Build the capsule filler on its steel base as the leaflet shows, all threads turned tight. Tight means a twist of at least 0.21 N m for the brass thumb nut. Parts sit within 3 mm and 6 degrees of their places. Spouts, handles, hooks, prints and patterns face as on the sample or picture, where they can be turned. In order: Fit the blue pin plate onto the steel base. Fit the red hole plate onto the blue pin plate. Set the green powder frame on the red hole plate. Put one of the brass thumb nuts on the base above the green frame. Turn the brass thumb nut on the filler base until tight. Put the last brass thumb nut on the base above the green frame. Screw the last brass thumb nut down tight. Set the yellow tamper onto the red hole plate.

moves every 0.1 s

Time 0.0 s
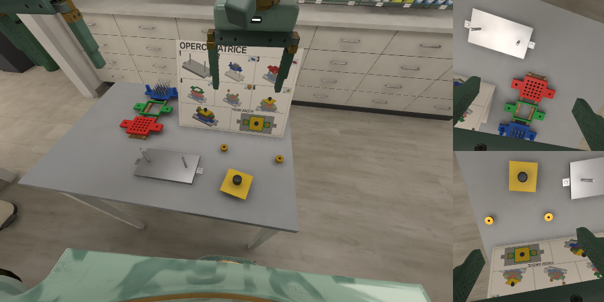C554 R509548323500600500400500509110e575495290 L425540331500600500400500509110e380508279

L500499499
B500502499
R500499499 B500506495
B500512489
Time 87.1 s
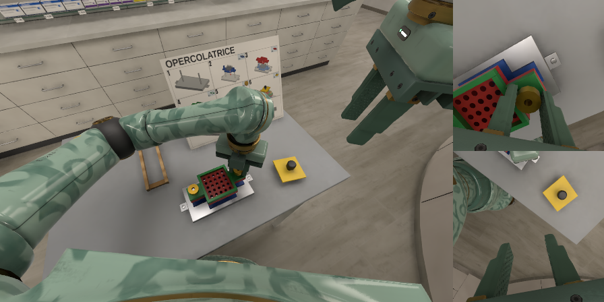C554 R545543291500600501525499597039e613500269 L509603305499600500592501461027e439567308

L499502498498555500500e500503499
L499502498499555500500e500503499
L499502498499554500500e500502499
L499502499499554500500e499501499
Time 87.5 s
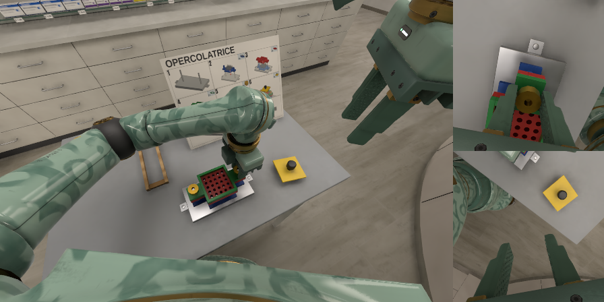C554 R545543291500600501525500597039e613500269 L509602305499600500544500410027e439567308

L498502499499554500500e499499500
L498502499499553501500
L498502499499543501500
L498502499499530500510
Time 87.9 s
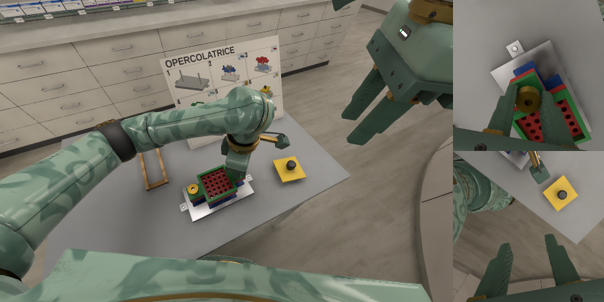C554 R545543291500600501525500597039e613500269 L509603305499600500466500406027e439569307

L499502499499516500500
L499502499499502500500
L500500500500482500500
L500499500501464500500
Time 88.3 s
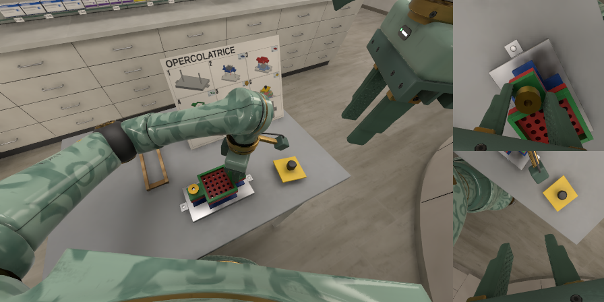C554 R545543291500600501525499597039e613500269 L508603305499600499477499403037e439569307

L500499500501453500500
L500499499500447500500
L500499499500446500500e497482507
L500499500501446501500
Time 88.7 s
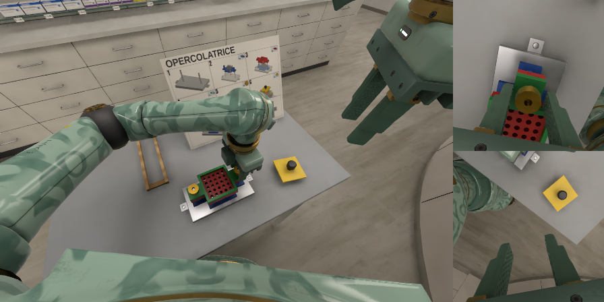C554 R545543291500600501525499597039e613500269 L509603304499600499553500415037e438561310

L500499500501445501500e498483505
L499499500501445500500
L499500499501446500500
L500499499501446500500
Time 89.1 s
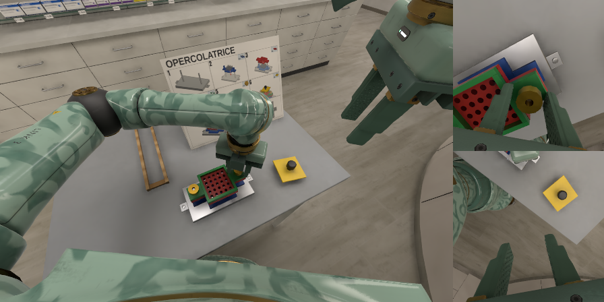C554 R545543291500600501525499597039e613500269 L508604305499600499596501472037e437553312

L501499500501446500500e500485504
L500499500501446500500
L500499499500446500500
L500499499501446500500
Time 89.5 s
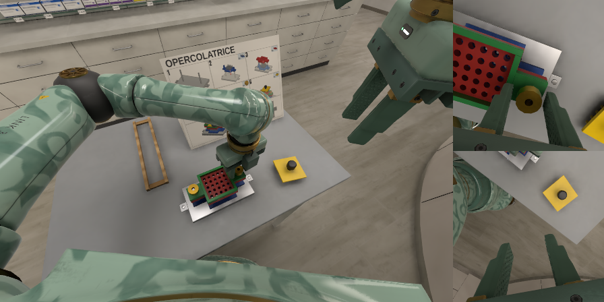C554 R545543291500600501525499597039e613500269 L509603305499600499579501561037e437545314

L500500499501446500500e501485501
L500499500500446500500
L500499500500445500500
L500499499501445501500
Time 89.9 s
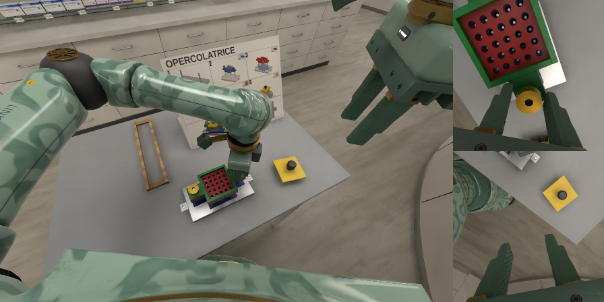C554 R545543291500600501525499597039e613500269 L509603305499600499508501600037e438538314

L500499499501446501500e504484500
L500499499501446500500
L500500500501446500500
L500500500501446500500
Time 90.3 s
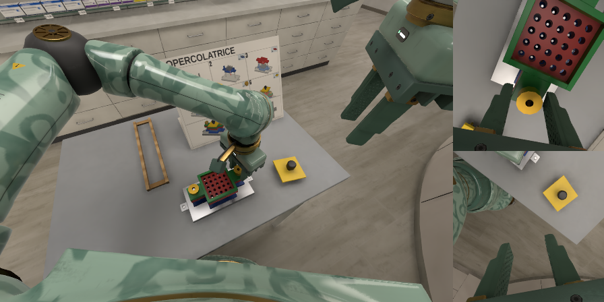C554 R545544291500600501525499597039e614500269 L509604305499600499440500580037e440530314

L500499499501446500500
L500499499500448500500
L500499499500458500500e502490499
L500499499500471500484
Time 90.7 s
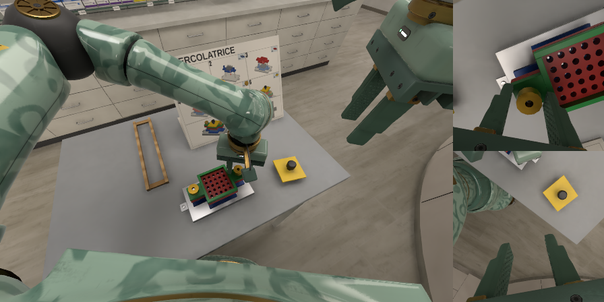C554 R545543291500600501525500597039e613500269 L509603305499600499401499512037e442523313

L500500500500485500500
hold
L500499499501499500500
hold
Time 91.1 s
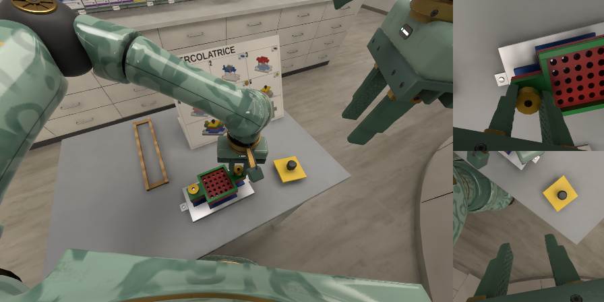C554 R545543291500600501525499597039e613500269 L508603305499600499400499503026e442522313

hold
hold
L500500500499519500500
L500500500499537500500
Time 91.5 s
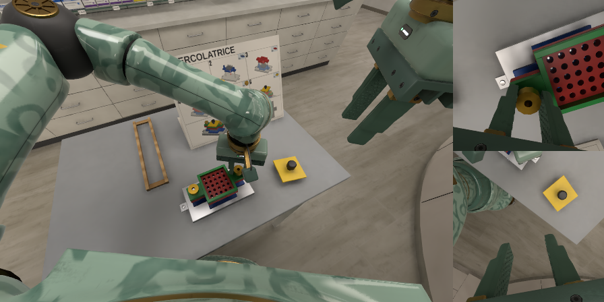C554 R545543291500600501525499597039e613500269 L508603305499600499403499522026e441523313

L500500500499546500500
L501500500499551499500
L501500500499553499500
L501500500499553499500
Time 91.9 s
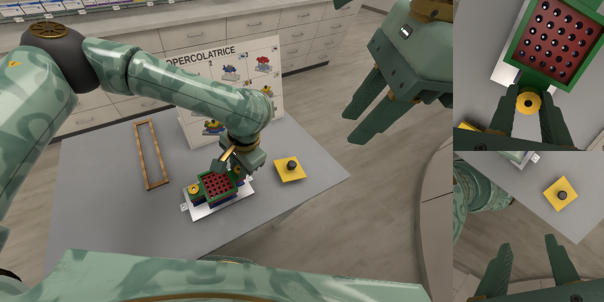C554 R545543291500600501525499597039e614500269 L508603305499600499437500578026e439529314

L501500499499552500500
L501500499499552500500
L501500499499552499500e495521500
L501500499499553499500
